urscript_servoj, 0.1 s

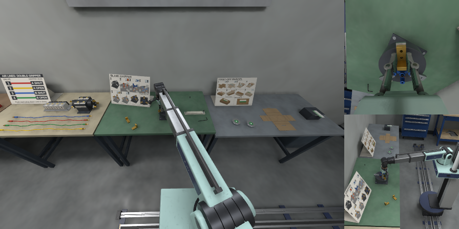R joints -19 91 156 156 0 -91 79, 778 255 101, 0 0 -100, 86 50 0, 22. Torso joints 691. Base. Head -1 47. Camera 35 169 821, 68 -1 -73, -2 -100 0
servoj([-0.3370, 1.5795, 0.156, 0.156, -0.0011, -1.5821, 1.3819])
rq_move(198)
set_torso([0.691])
set_base([0.000, 0.000, 0.0000])
set_head([-0.0158, 0.8174])

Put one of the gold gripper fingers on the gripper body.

servoj([-0.3371, 1.5783, 0.156, 0.156, -0.0015, -1.5807, 1.3820])
rq_move(158)
set_head([-0.0137, 0.8163])
